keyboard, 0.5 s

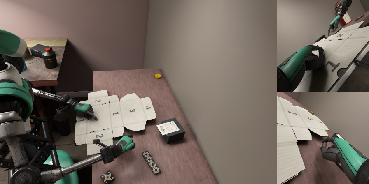R -6 929 659, 22 92 32, 56 -39 73, 0, tips 32 78 94, 29 110 121, 5 40 64, -10 38 58, -22 37 55. L -252 964 884, 57 79 -22, -75 61 25, 0, tips 33 -80 92, 28 -106 123, 5 -40 63, -10 -38 59, -22 -37 55. Base. Camera 1805, 4 63 78, 100 -6 0

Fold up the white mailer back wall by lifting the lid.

R> d28 f20 w69 i3 q11 l1 L> d3 f2 s1 k1 l5 thumb 0 2 3 index 1 -3 -1
